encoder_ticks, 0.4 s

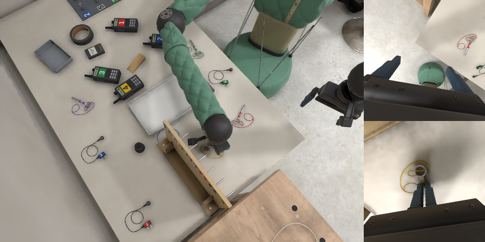R joints 81 14 -72 70 81 -102 84, 911 52 17, -8 4 -100, -49 -87 0, 7. L joints 113 57 -96 111 106 -98 55, 696 298 202, 0 0 -100, 0 -100 0, 110. Torso joints 464. Camera 1172 72 916, -28 -18 -94, -53 85 0
2972,2203,1225,2849,2972,891,3008,7,3332,2697,961,3314,3255,933,2671,110,464

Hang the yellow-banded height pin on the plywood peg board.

3009,2202,1199,2880,2920,900,3017,0,3332,2698,960,3315,3255,933,2671,110,465
